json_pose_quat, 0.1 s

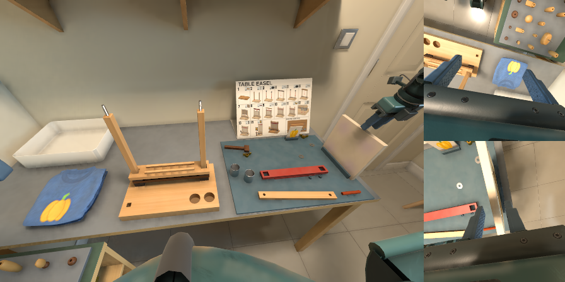R 482 -668 233, 26 -2 -97, -6 -100 0, 36. L 290 300 409, 0 0 -100, 0 100 0, 110. Base. Camera 112 -14 576, 74 -13 -66, -17 -99 0
{"right": {"position": [0.482, -0.668, 0.233], "rotation": [0.005, 0.991, -0.028, 0.132], "gripper": 0.036}, "left": {"position": [0.290, 0.300, 0.409], "rotation": [0.000, -0.001, 1.000, 0.000], "gripper": 0.110}, "base": [0.000, 0.000, 0.000]}

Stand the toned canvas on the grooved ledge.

{"right": {"position": [0.486, -0.669, 0.208], "rotation": [0.005, 0.991, -0.033, 0.132]}}
